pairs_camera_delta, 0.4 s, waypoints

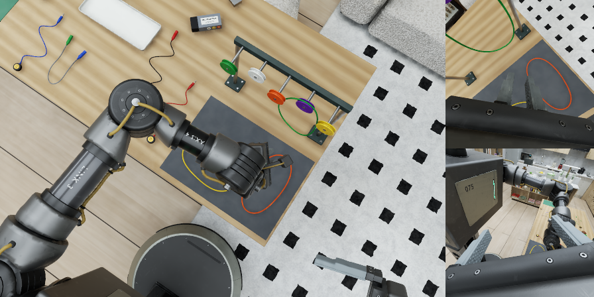R 145 233 548, -92 -21 34, 16 -97 -18, 110. L 130 23 961, 42 -20 89, 11 98 17, 21. Camera 1166, 0 -20 -98

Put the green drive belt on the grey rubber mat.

R: position x=+0 y=+0 z=+0 | L: position x=+44 y=-47 z=-78 rotation rx=+7.4 ry=-3.1 rz=+17.9 grip=+4
